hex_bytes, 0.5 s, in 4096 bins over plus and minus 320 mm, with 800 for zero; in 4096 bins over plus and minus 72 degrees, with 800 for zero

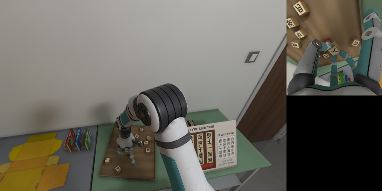R -102 768 484, -1 100 0, -99 -1 -17, 28, tips 0 -21 146, 102 -33 138, 13 18 146, -13 18 146, -102 -33 138. Base. Camera 876, 0 58 81, 100 0 0

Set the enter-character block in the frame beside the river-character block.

6C54948017FE7F682BEA1800800800800800800800800800800800800800800800800800800
